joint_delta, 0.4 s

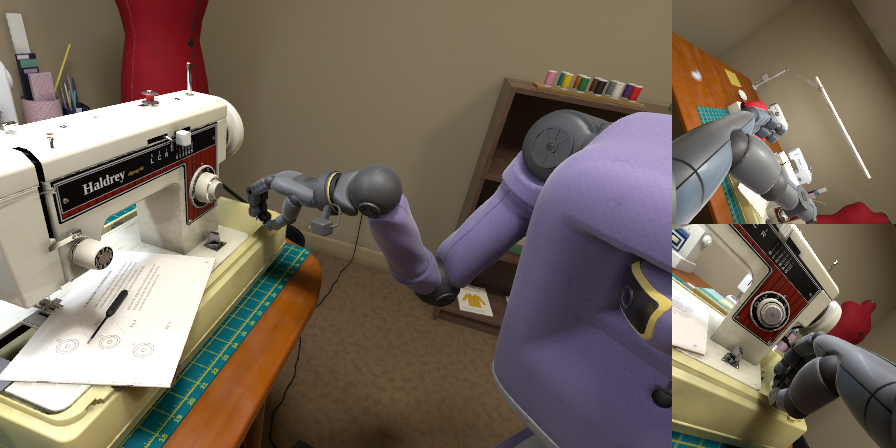R joints 21 17 9 134 -34 -96 35, 475 -477 135, 25 -43 -87, 43 -75 50, 16, tips 17 26 105, 26 58 106, 7 58 106. L joints 75 29 -19 124 63 -64 124, 514 89 487, 5 -98 17, -98 -1 22, 83, tips 17 11 104, 26 -92 107, 7 -92 107. Torso joints 217. Camera 683 62 447, -47 -74 -47, -87 47 14

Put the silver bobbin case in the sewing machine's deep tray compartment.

R447523592510575544488485t501507498i500494498m500498499 L500500500499500500500500
